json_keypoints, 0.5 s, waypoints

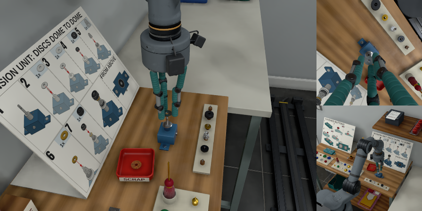R 610 -48 95, 0 0 -100, -100 0 0, 23. Camera 494 448 529, 21 -74 -63, -97 -23 -4
{"arm": {"points": [609.5, -48.4, 214.5, 631.5, -48.1, 94.6, 588.3, -48.2, 94.4]}}

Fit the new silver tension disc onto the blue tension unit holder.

{"arm": {"points": [609.7, -48.1, 209.0, 627.1, -47.8, 89.1, 593.4, -47.9, 88.9]}}
